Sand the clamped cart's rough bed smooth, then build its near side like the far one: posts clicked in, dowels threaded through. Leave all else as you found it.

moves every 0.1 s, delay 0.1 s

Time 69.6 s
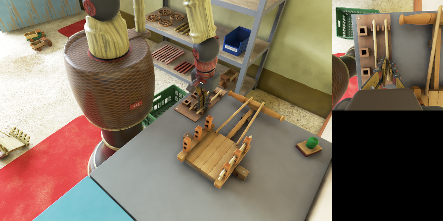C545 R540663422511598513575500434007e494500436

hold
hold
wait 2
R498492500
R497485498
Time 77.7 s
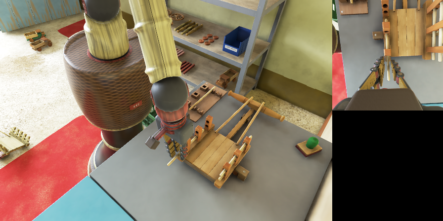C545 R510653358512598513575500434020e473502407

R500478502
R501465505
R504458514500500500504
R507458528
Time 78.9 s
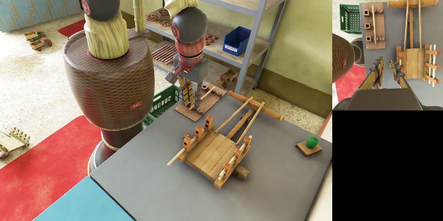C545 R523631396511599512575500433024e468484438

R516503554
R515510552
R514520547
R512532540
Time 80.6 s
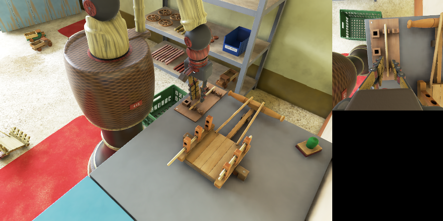C545 R534656428512598513575500434024e484494443

R498511501500499500500
R498514501
R498513501
R498509500
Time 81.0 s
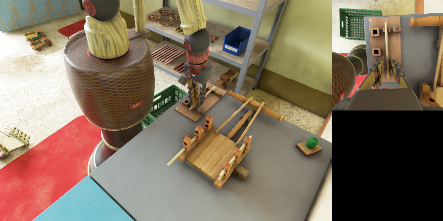C545 R533661428511599513575500434024e487497442

R498504500
R497502501500500500476
hold
hold
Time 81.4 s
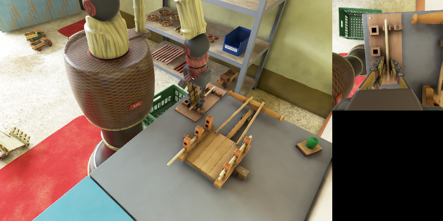C545 R533663428511599513575500434023e488499441

R499498500
hold
hold
hold
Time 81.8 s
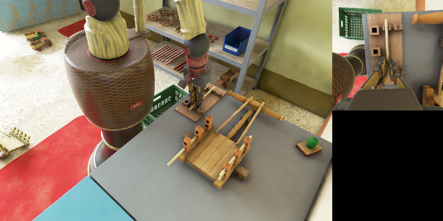C545 R533663428511599513575500434007e488499441

hold
hold
hold
R499493500
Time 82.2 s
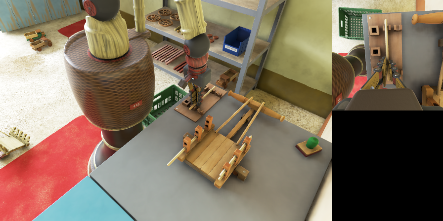C545 R533663428511599513575500434006e488499441

R498486499
R494479492
R487477484
R480481471
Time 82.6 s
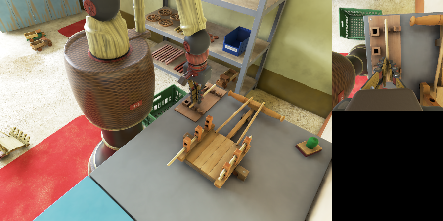C545 R533659427511599513575500434006e485496442

R473488461
R470493455
R469494453
R469494454
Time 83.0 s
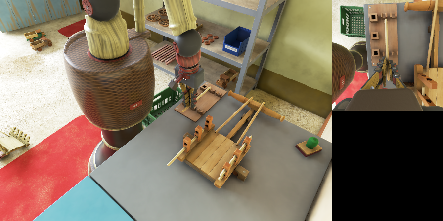C545 R523653413512598514575500434006e477493437

R468494454
R468494454
R468494453
R469494453
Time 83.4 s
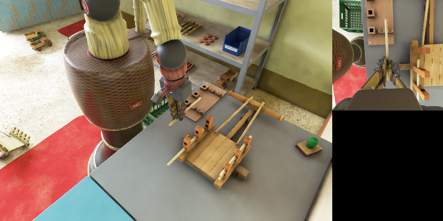C545 R511651395512598514575500434006e471494429

R469494453
R469495453
R469494453
R469494453
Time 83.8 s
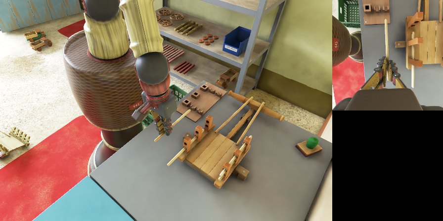C545 R499649376512598514575500434006e465495421

R470494453
R472494452
R474495451
R480495449
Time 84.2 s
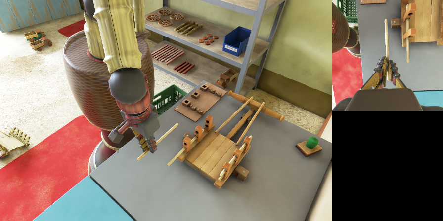C545 R487647357512598514575500434006e460498412

R489496449
R506497458
R521499471
R524500488
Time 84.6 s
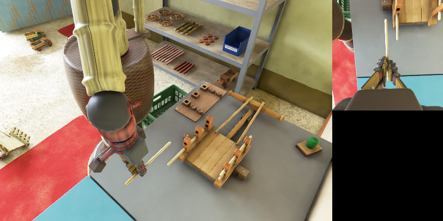C545 R483646337512598514575501434006e458504401

R518499501
R508498505
Re503496495
hold
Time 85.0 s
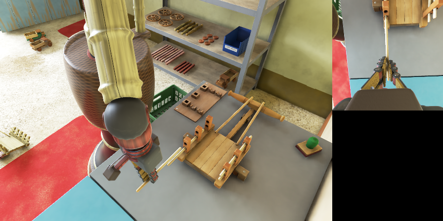C545 R490647334511599513575500434006e462505399

hold
hold
hold
R500498502
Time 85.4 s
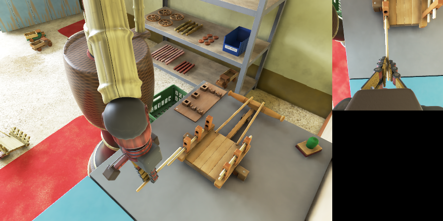C545 R490647334511598513575500434006e462505398

R501498503
hold
hold
hold
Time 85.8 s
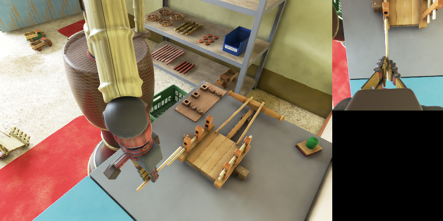C545 R490646335511598513575500434006e462505399

R502499504
R505500506
R507500508
R507499508
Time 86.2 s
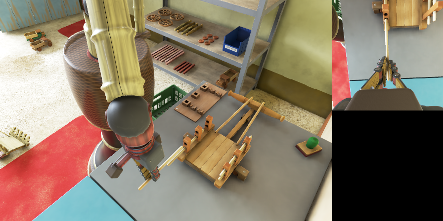C545 R491647336511598513575500434006e463505399

R506498509
R506498509
R507498509
R508498509
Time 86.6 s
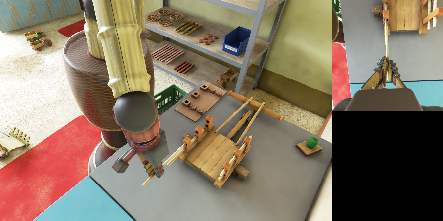C545 R494647339511598513575500434006e464504401

R509498511
R510498513
R510498514
R511498514
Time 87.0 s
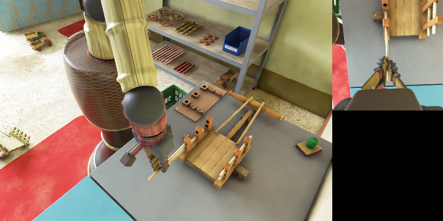C545 R498647343511599513575500434006e466503403

R511498513
R511499514
R510499513
R510499513
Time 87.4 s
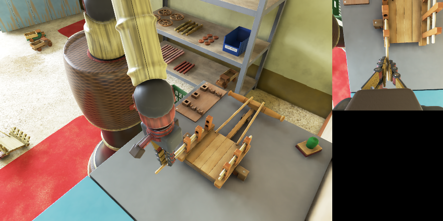C545 R503647348511599513575500434006e468502406

R510498513
R510498514
R510498514
R510499513
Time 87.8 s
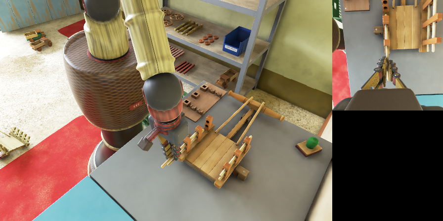C545 R507647353511599513575500434006e470500408

R509499512
R508498510
hold
hold
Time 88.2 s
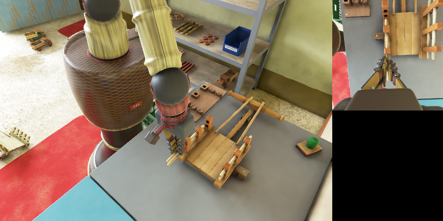C545 R511647357511599513575500434006e471500411

R499499501
hold
hold
hold
R499498500
